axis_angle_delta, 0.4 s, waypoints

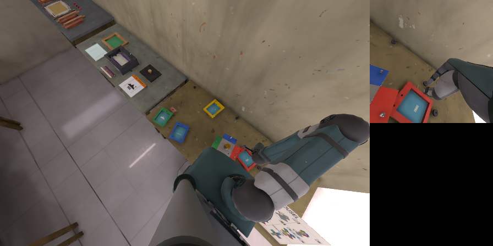R 419 -61 984, 1 0 -100, 98 -21 1, 3, tips 15 34 124, 16 60 124, 6 44 73. Base. Camera -18 210 1892, 27 24 -93, 66 -75 0

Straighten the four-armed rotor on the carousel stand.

position: -7.1 5.9 -1.8; rotation: 0.03 0.06 1.00 8.2; gripper: 0.9; thumb: 0.0 -0.4 0.1; index: -0.1 0.4 0.1; middle: 0.0 0.0 0.0
base: 0.0 0.0 0.0
